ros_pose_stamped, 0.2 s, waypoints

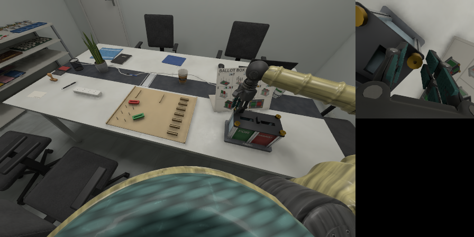R 533 -490 174, 0 0 -100, 99 -12 0, 38. Base. Head -15 51. Camera 124 -21 712, 61 -16 -78, -26 -97 0
pose: {position: {x: 0.5331, y: -0.4896, z: 0.1740}, orientation: {x: -0.748, y: -0.663, z: 0.000, w: 0.001}}
gripper: {position: 0.0377}
base: {forward: 0.0000, left: 0.0000, turn_left: 0.000}
head: {pan: -0.260, tilt: 0.890}

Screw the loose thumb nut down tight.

pose: {position: {x: 0.5327, y: -0.4895, z: 0.1742}, orientation: {x: -0.582, y: -0.813, z: 0.000, w: 0.001}}
head: {pan: -0.259, tilt: 0.890}
